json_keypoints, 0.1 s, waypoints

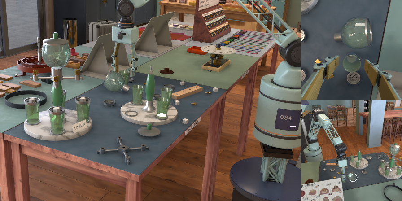R 116 -895 90, 0 0 -100, -34 -94 0, 88. Camera 2210 -547 738, -93 -9 -36, -11 99 5
{"arm": {"points": [115.9, -895.4, 210.1, 134.1, -844.5, 90.1, 97.6, -946.3, 90.2]}}

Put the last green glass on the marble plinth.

{"arm": {"points": [115.3, -894.7, 210.2, 128.0, -860.9, 90.0, 103.4, -929.7, 90.3]}}
